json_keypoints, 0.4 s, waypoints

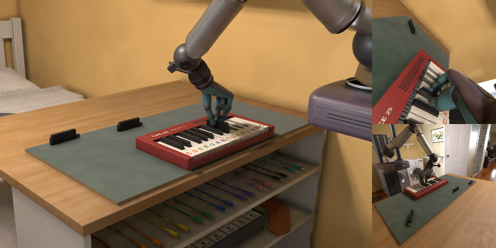R 468 99 67, -12 -2 -99, -8 -100 2, 6, tips 15 36 125, 24 56 126, 7 57 125, -10 43 56, -22 42 51. Base. Camera -355 1107 496, 65 -69 -32, -72 -69 3
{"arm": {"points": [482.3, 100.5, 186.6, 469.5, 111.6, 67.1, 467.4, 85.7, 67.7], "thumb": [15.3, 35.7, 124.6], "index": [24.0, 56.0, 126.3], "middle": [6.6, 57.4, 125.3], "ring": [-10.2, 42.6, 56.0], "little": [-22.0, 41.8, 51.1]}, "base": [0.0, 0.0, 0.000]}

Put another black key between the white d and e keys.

{"arm": {"points": [471.7, 100.5, 177.5, 468.1, 108.4, 57.4, 466.5, 88.5, 57.8], "thumb": [18.7, 48.7, 120.6], "index": [22.1, 47.6, 122.9], "middle": [6.1, 52.4, 123.3], "ring": [-10.6, 42.2, 56.4], "little": [-21.3, 41.1, 51.8]}}
